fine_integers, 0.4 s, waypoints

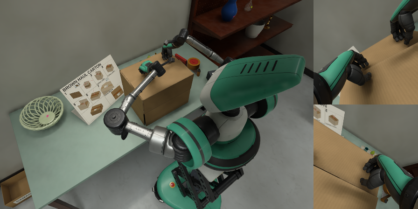R 596 -140 300, -12 14 -98, 99 0 -13, 26, tips 14 26 124, 21 68 126, 4 65 125, -13 68 122, -27 71 109. L 541 31 313, 22 -14 -97, -98 0 -22, 25, tips 16 -28 122, 21 -68 126, 4 -68 125, -13 -68 122, -27 -69 109. Base. Camera -162 478 1104, 49 -35 -80, -58 -82 1
59642,-14041,29971,-20963,-20813,-142,2614,1437,2555,12417,2063,6796,12564,404,6542,12462,-1301,6796,12151,-2724,7073,10934,54103,3113,31333,-21470,21802,-3889,2510,1637,-2787,12242,2122,-6840,12558,376,-6754,12534,-1286,-6762,12170,-2739,-6929,10925,0,0,0

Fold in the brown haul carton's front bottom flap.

60936,-16833,33712,-20859,-20670,50,2929,1455,2558,12417,2065,6842,12563,359,7252,12768,-1200,6868,12142,-2722,7056,10933,55892,3143,32323,-20967,21403,-4657,4364,1564,-1386,12336,2132,-7614,12555,374,-7545,12532,-1286,-7635,12170,-2742,-7835,10896,10,10,0
